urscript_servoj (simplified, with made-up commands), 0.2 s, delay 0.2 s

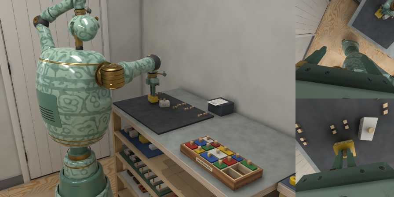R joints 100 2 -115 50 133 -88 95, 598 -49 79, 1 -1 -100, -42 -91 1, 14. L joints 168 51 -105 109 -95 143 -173, 287 240 485, 10 0 -100, 0 -100 0, 110. Torso joints 333. Base. Camera -751 -1124 680, 72 60 -34, 64 -77 -1
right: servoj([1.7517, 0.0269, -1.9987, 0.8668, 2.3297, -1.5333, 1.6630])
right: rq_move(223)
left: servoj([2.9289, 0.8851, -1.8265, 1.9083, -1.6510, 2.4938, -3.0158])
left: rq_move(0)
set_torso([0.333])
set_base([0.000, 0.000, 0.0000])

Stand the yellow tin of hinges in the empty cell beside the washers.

right: servoj([1.8331, 0.0456, -1.9622, 0.8990, 2.3953, -1.6307, 1.7090])
right: rq_move(255)
